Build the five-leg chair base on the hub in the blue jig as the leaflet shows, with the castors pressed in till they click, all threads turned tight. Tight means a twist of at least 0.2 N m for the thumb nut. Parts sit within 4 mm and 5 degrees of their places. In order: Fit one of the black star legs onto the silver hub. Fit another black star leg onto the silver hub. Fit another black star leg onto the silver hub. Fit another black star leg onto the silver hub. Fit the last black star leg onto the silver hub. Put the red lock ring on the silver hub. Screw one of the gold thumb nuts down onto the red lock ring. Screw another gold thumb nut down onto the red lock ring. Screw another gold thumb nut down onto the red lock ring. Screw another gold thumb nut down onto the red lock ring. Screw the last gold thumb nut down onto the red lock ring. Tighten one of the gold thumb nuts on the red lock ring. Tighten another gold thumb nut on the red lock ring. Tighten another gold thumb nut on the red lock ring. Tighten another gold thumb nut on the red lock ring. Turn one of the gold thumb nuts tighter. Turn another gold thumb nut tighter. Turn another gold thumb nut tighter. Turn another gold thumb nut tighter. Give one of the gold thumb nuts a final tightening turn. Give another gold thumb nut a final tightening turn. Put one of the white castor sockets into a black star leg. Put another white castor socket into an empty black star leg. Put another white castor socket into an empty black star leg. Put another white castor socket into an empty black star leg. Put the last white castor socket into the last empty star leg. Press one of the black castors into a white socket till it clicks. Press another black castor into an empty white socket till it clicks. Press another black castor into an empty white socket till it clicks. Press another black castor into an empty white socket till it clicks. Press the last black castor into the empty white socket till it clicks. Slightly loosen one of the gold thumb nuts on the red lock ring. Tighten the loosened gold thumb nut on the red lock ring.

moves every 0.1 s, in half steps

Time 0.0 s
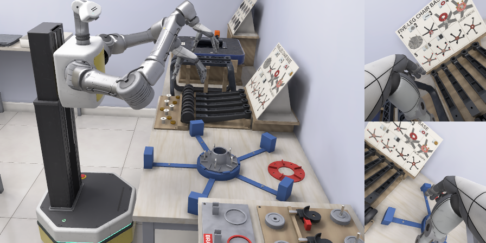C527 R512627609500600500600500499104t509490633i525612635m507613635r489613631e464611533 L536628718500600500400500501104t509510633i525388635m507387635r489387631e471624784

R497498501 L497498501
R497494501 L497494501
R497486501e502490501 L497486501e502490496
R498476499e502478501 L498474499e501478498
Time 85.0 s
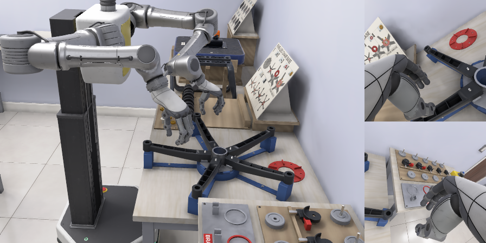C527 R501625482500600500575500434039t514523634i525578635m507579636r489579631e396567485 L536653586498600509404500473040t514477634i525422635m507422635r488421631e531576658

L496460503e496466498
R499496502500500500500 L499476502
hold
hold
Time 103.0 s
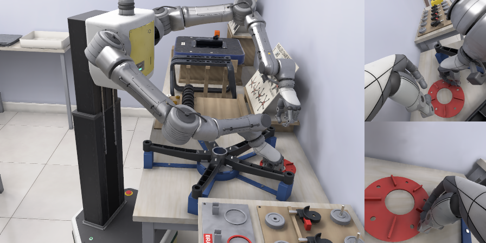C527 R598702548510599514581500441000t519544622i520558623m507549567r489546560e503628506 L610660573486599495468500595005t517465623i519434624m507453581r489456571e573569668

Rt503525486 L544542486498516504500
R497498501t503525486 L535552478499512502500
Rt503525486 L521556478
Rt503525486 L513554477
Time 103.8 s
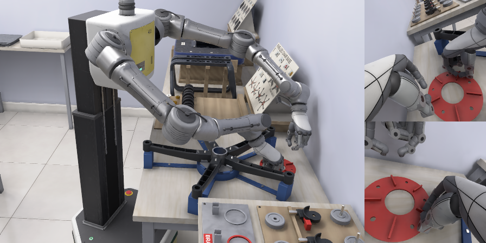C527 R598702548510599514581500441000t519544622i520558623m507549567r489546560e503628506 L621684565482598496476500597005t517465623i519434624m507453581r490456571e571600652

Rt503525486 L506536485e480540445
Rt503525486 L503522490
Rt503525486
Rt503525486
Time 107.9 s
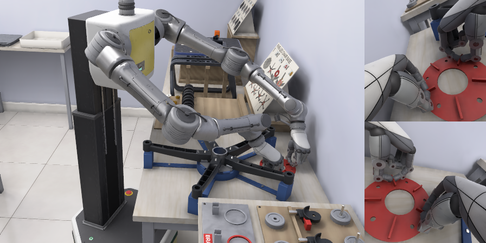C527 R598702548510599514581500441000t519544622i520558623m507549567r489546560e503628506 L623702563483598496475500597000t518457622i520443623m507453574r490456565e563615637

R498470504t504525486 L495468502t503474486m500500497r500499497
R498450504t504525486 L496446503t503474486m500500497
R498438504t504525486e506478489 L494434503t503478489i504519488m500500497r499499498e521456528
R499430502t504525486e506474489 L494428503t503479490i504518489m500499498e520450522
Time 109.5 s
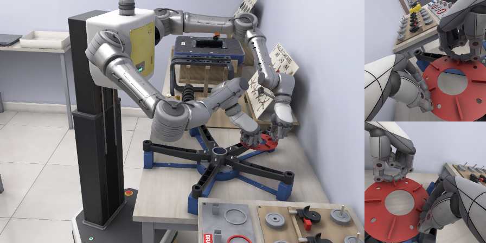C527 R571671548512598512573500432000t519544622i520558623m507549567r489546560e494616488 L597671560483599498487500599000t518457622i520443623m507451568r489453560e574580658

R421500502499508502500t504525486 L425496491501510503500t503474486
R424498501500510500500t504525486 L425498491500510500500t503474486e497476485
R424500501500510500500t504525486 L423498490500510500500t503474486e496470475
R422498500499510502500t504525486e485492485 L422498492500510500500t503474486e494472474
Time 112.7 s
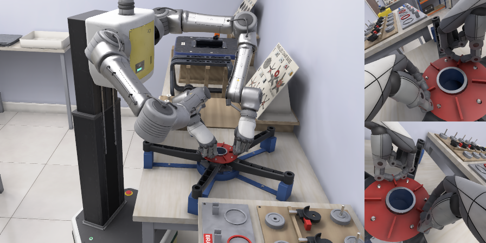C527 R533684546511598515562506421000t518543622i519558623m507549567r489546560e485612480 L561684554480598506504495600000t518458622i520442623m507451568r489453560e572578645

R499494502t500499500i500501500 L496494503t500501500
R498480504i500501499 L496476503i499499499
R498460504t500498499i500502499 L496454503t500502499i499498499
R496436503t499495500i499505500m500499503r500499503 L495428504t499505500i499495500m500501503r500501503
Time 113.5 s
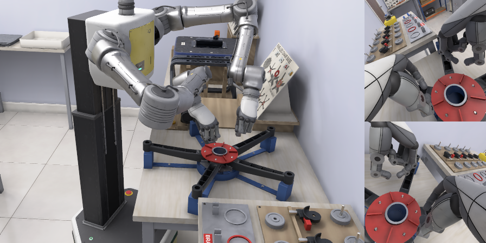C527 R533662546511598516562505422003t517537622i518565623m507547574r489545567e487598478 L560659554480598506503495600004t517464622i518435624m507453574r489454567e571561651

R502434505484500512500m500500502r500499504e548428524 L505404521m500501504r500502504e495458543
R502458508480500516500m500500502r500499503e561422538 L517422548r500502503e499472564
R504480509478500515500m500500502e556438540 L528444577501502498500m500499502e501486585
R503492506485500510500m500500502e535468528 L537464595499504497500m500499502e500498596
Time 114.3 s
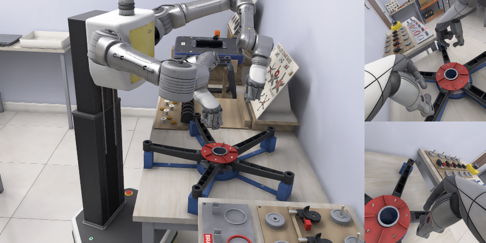C527 R533652547500600501561501421003t517536622i518565624m507547578r489543571e499583486 L572639582484599505506496600004t517464622i519434624m507453579r489457571e567554687

Rm500500502 L541490605499504497500e478512586
L540490606501504498500
L541488605501504498500
R498498499 L539490604501504498500
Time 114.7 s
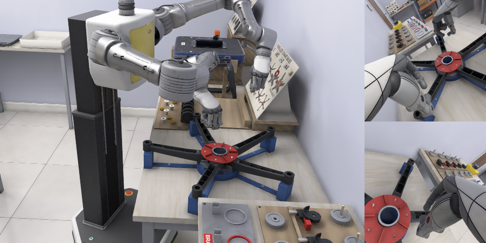C527 R533652547500600501561501421003t517536622i518565624m507547580r489543571e499583486 L582636607487599504508497600004t517464622i519434624m507453580r489457571e561556706

L540490602500502496500e468506562
L539490604500502496500e466502557
L536488604501504498500e469508552
L533488605501504498500e469510549
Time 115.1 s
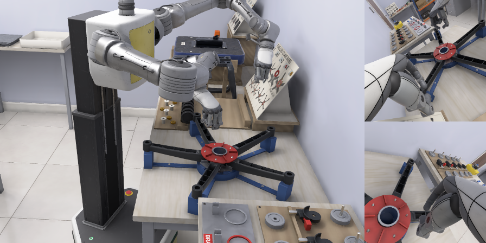C527 R533652547500600501561501421003t517536622i518565624m507547580r489543571e499583485 L590634630489599503511498599004t517464622i519434624m507453580r489457571e553557721

L528490607500504496500e464506549
L519490611e460502549
L512488611501502498500e456500547
L503486611500504496500e455498544
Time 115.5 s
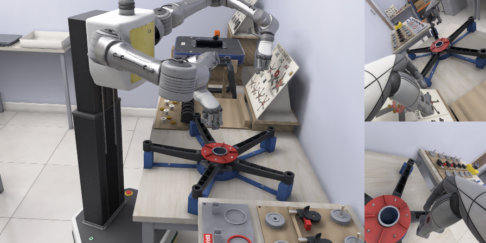C527 R533652547500600501561501421003t517536622i518565624m507547580r489543571e499583485 L595632653492600502513499599004t517464622i519434624m507453580r489457571e543557732

L494488611
L485488610501502498500
L479490609501504498500
L471488607499504497500
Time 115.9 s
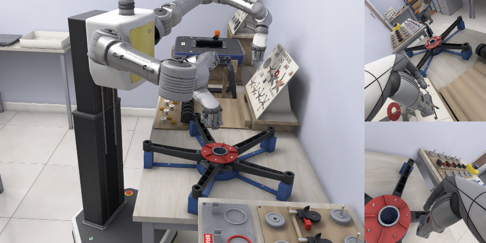C527 R533652547500600501561501421003t517536622i518565624m507547580r489543571e499583485 L592629676495600502515499599004t517464622i519434624m507453580r489457571e530556743

L464490606499502497500
L457490604501502498500
L450490603501504498500
L451488601501504498500
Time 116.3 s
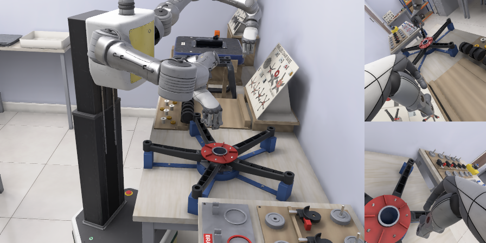C527 R533652547500600501561501421003t517536622i518565624m507547580r489543571e499583485 L584627698498600500518500598004t517464622i519434624m507453580r489457571e515554750

L452488599501502498500
L455490590501502498500
L460492576e457500513
L471494557500502500500
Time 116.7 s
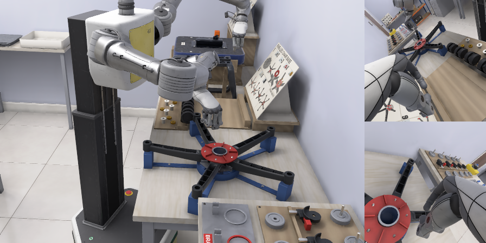C527 R533652547500600501561500421003t517536622i518565624m507547580r489543571e499583485 L575625717500600500519500598004t517464622i519434624m507453580r489457571e501552754

L481496540
L488498521
hold
hold
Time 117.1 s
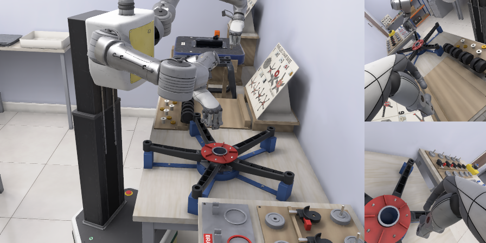C527 R533652547500600500561500421003t517536622i518565624m507547580r489543571e499583485 L573625722500600500520500598004t517464622i519434624m507453580r489457571e499552755

hold
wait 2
R496500498 L497500496
hold
hold
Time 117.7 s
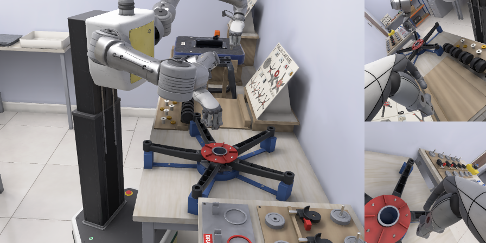C527 R533652547500600500561500421003t517536622i518565624m507547580r489543571e499583485 L573625722500600500520500598004t517464622i519434624m507453580r489457571e499552755

R496500498
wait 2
B497499505
B492499515
B487498527
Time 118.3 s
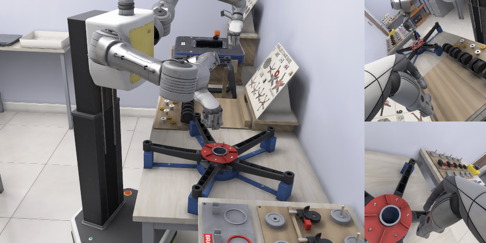C527 R533653548500600501562501422003t517536622i518565624m507547580r489543571e500583487 L571625723500600500519500598004t517464622i519434624m507453580r489457571e495552757

B481496538
B476494548
B471493558
B468493565
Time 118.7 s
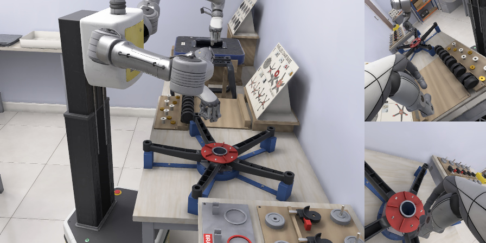C527 R532652565500600500573500432003t517536622i518565624m507547580r489543571e508583498 L543625744500600500504500600004t517464622i519434624m507453580r489457571e465552765

B465492571
B463491575
B461490579
B461491579
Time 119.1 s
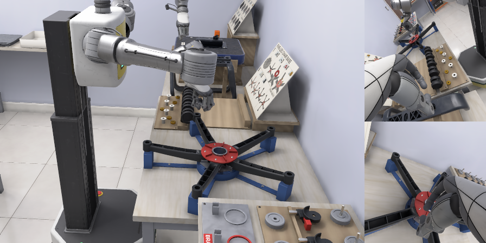C527 R525653589500600500586500450003t517536622i518565624m507547580r489543571e517583519 L497625766500600500482500598004t517464622i519434624m507453580r489457571e416552769

B462491578
B463491574
B466492568
B469493562
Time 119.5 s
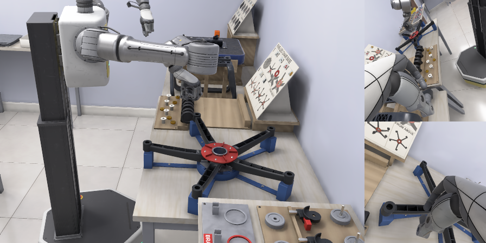C527 R514652611500600500595500470003t517536622i518565624m507547580r489543571e521583541 L447625778500600500460500592004t517464622i519434624m507453580r489457571e368552763

B473494554
L501498498 B478495544
B484496534
B489498523
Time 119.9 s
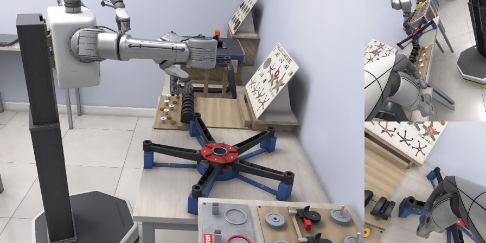C527 R504652623500600500599500483003t517536622i518565624m507547580r489543571e521583555 L415625779500600500448500586004t517464622i519434624m507453580r489457571e339552754

B495499511
hold
hold
hold
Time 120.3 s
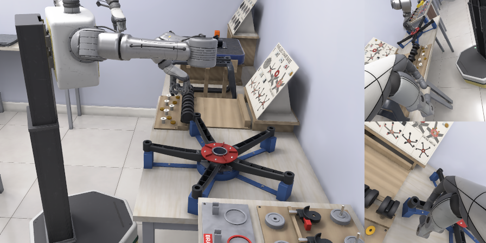C527 R504653625499600500599501485003t517536622i518565624m507547580r489543571e521583557 L411625779500600500447500584004t517464622i519434624m507453580r489457571e335552752

hold
hold
hold
hold
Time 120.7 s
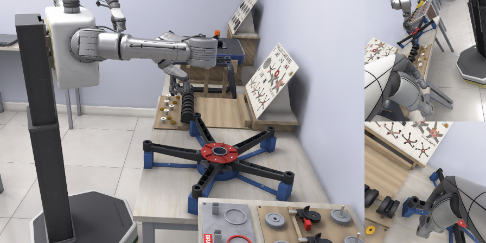C527 R503652625500600500599500485003t517536622i518565624m507547580r489543571e521583557 L411625779500600500447500585004t517464622i519434624m507453580r489457571e335552752

hold
Rt499497502i500504503m499500503
Rt497487509i499517510m499501517
Rt494470513i501532513m497520542
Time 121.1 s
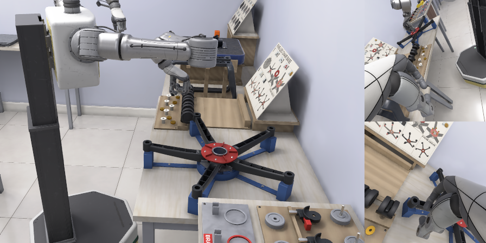C527 R503653625500600500599500485009t516533625i518571628m507546585r489543571e521583557 L411625779500600500447500585004t517464622i519434624m507453580r489457571e335552752

Rt493460508i504537508m499553550
Rt494466501i507529501m500562536
Ri507515498m502541515
Ri504506498m502521501
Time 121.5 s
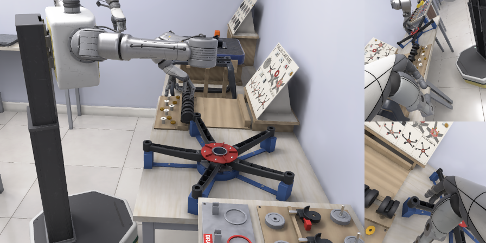C527 R503653625500600500599500485099t509492633i524611635m506605636r489543571e521583557 L411625779500600500447500585004t517464622i519434624m507453580r489457571e335552752

hold
Rt501504501i501500500m501501499
R493506512500494500500t501508501i500499500m500494500e503492520
R487514532500488500500t502511501i500496499m500490500e504486546
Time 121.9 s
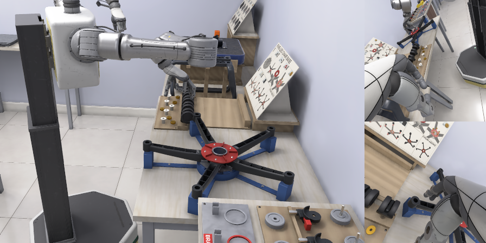C527 R503653626499600500599501487098t509494634i526608636m507609635r489543571e521582558 L411625779500600500447500585004t517464622i519434624m507453580r489457571e335552752

R478524556500482500500t502511500i500493499m500489500e505498566
R472534576500474500500t502511500m500489500
R469540586501470498500t502510500i500494499m500489500
R468542587503470499500t502511500i500492500m500489500
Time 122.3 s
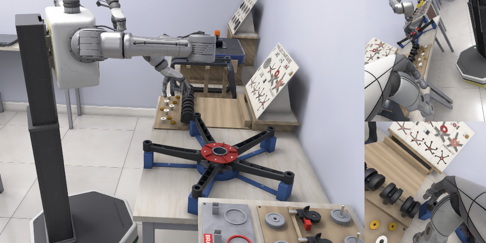C527 R498660641500600499600500504073t512508634i526600635m507595635r489543571e521585574 L411625779500600500447500585004t517464622i519434624m507453580r489457571e335552752

R471548578502472501500t502511500i500490500m500489500
R475556562502476501500t502511500i500489500m500489500
R483562543503484499500t502509500i500489500m500489500
R489566524503490499500t501508500i500489500m500495500
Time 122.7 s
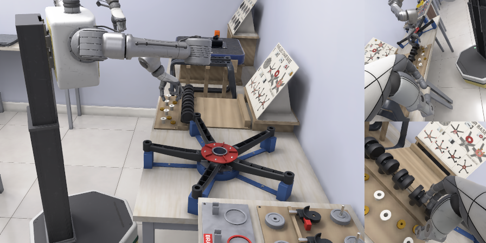C527 R493672655500600499598500521047t514521634i525587635m507581635r489543571e519592587 L411625779500600500447500585004t517464622i519434624m507453580r489457571e335552752

R494566511t500501500i500489500m500495500
R497562501t500501500i500495500
R499550497t500498500i500499500m500499500
R499536497t500507499i500498500m500497499r500500499
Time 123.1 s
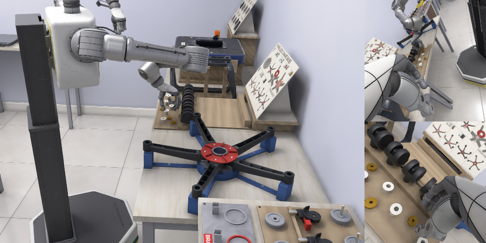C527 R492685657500600500597500523038t514523634i526578635m507576635r489543571e517601589 L411625779500600500447500585004t517464622i519434624m507453580r489457571e335552752

R497520496t500499500i500499500m500499500r501500500
R499506497t500502500i500498500m500499500r501500500
Rt500507499i500496499m500497499r500500499
R499498497t500499500i500499500m500501500r499500500
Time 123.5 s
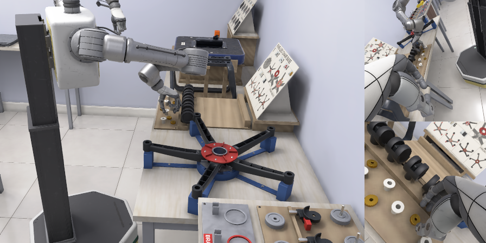C527 R492688657500600500597500523033t515526634i526576635m507575635r490543571e516603589 L411625779500600500447500585004t517464622i519434624m507453580r489457571e335552752

Rt500499500
R499510497t499496501r500500501
R499522497t500499501
R497528496
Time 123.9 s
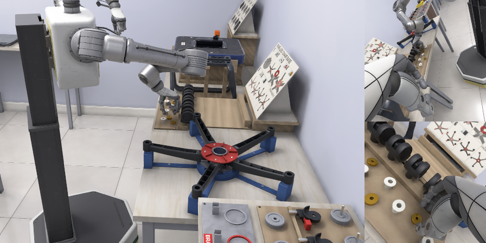C527 R492691657500600500597500523034t514525634i525575635m507576635r489543571e516604589 L411625779500600500447500585004t517464622i519434624m507453580r489457571e335552752

R497526496
R499524497
R499520497
R498512499
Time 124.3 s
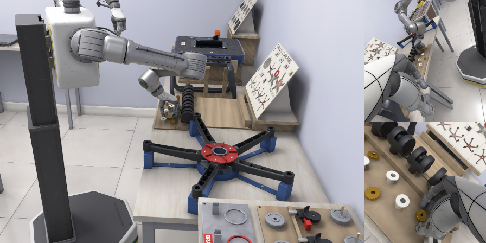C527 R492696657500600500597500523034t514525634i525576635m507575635r489543571e515608589 L411625779500600500447500585004t517464622i519434624m507453580r489457571e335552752

hold
hold
hold
Rt501504500i500498500m500498501
Rt501506500i500495500m500496501
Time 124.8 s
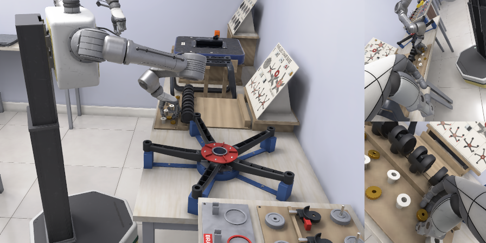C527 R492697657500600500597500523031t515527634i525575635m507574635r489543571e515608590 L411625779500600500447500585004t517464622i519434624m507453580r489457571e335552752

Rm500496500
Rt501505500i500495500m500494500
R499498497t501504500i500495500m500494500
Rt501504500i500495500m500495500
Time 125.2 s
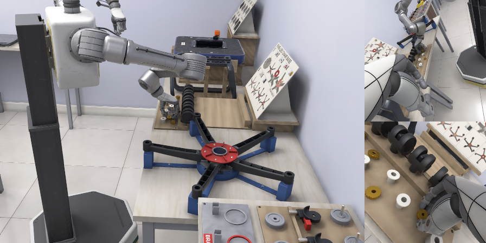C527 R492697657500600500597500523020t515532635i526569636m507567636r489543571e515608589 L411625779500600500447500585004t517464622i519434624m507453580r489457571e335552752

Rt500501500i500499500m500499500
Rt501506498i499498499m500498498r500500499
Rt501512496i499496498m500495497r500500497
Rt501515495i499493498m500493497
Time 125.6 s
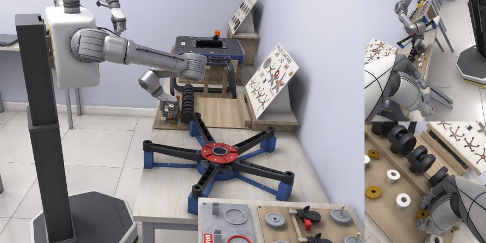C527 R492697657500600500597500523018t516534634i525569635m507567635r489543570e515608589 L411625779500600500447500585004t517464622i519434624m507453580r489457571e335552752

R499490497t501514496r500500497
R499470497t501513497r500500497e505488496
R499446497t501512497i499492498r500500497
R499424497t501513496r500500497
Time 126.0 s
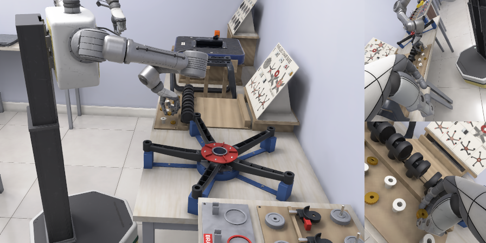C527 R492689657500600500597500523017t516534634i526568635m507566635r489543566e516605588 L411625779500600500447500585004t517464622i519434624m507453580r489457571e335552752

R500408496t501513496r500501497
R505404491t501513496r500501497
R518416476500498500500t501513496r500501497
R539444446500496500500t501513496
